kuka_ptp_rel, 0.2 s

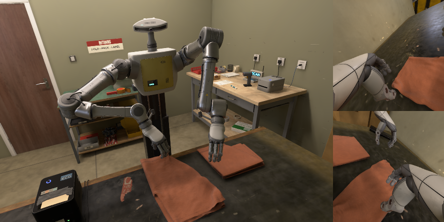R joints 50 62 -74 130 37 -58 66, 540 -155 188, -11 6 -99, 91 42 -8, 58, tips 13 14 134, 25 88 135, 7 88 135, -11 89 131. L joints 115 20 -147 97 164 23 -6, 699 49 201, 8 -13 -99, -85 52 -13, 53, tips 13 -16 134, 25 -85 135, 7 -86 135, -11 -86 131. Torso joints 894. Base. Camera 1292 -359 768, -86 29 -42, 35 93 -8

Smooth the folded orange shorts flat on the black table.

R: PTP_REL {A1 -2.02, A2 -0.91, A3 1.02, A4 -3.25, A5 -2.61, A6 0.19, A7 2.85}
R: GRIP(58.6)
L: PTP_REL {A1 0.02, A2 0.02, A3 0.00, A4 0.06, A5 0.00, A6 0.04, A7 -0.01}
L: GRIP(53.4)
